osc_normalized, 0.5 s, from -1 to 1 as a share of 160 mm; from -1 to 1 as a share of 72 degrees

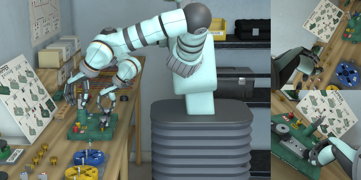R 361 35 64, 1 0 -100, 99 -11 1, 21, tips 13 22 104, 20 56 105, 5 55 105. L 397 451 217, 0 0 -100, -94 34 0, 19, tips 13 -23 105, 20 -55 105, 5 -55 105. Base. Camera 133 1800 617, 6 -96 -26, -100 -6 -1

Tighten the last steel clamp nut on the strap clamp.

[-0.004, 0.002, 0.001, -0.003, 0.007, 0.523, 0.35, -0.007, -0.078, 0.015, 0.007, 0.051, 0.009, -0.004, 0.045, 0.013, 0.001, -0.001, 0.000, 0.000, 0.000, 0.000, 0.52, 0.000, 0.000, 0.000, 0.000, 0.000, 0.000, 0.000, 0.000, 0.000, 0.000, 0.000, 0.000]
